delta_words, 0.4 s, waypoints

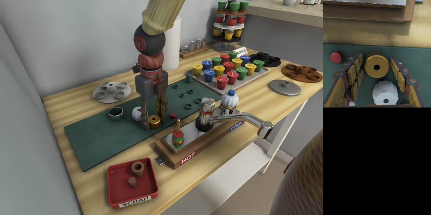R -34 432 478, 0 100 0, -75 -1 -66, 55. Camera 471, -1 62 78, 100 2 0

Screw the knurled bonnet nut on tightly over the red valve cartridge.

R right 0 close 16
